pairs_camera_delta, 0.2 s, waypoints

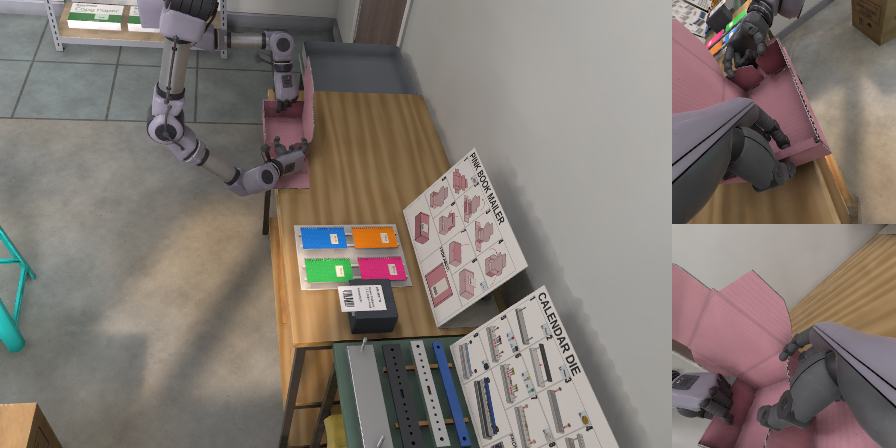R -145 -262 1810, -14 -65 74, 97 5 23, 45, tips 20 6 124, 24 88 126, 5 44 73, -11 40 65, -27 38 58. L -199 -398 1955, -20 50 84, -28 -85 44, 0, tips 13 -34 123, 21 -52 121, 5 -45 62, -12 -43 56, -28 -40 51. Base. Camera 2039, 14 -66 -73

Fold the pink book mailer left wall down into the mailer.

R: position x=-4 y=+3 z=+4 rotation rx=-0.4 ry=-0.7 rz=+0.5 grip=+3 thumb thumb_x=-5 thumb_y=-3 thumb_z=+0 index index_x=+0 index_y=+1 index_z=+0 middle middle_x=+0 middle_y=+0 middle_z=-1 ring ring_x=+0 ring_y=+0 ring_z=-1 little little_x=+0 little_y=+0 little_z=+0 | L: position x=-3 y=-2 z=+1 rotation rx=-2.1 ry=+0.0 rz=-0.4 thumb thumb_x=+1 thumb_y=-4 thumb_z=-1 index index_x=+0 index_y=+1 index_z=+0 middle middle_x=+0 middle_y=+0 middle_z=+1 ring ring_x=+0 ring_y=+0 ring_z=+0 little little_x=+0 little_y=+0 little_z=+0 | base forward=+0 left=+0 turn_left=+0.0
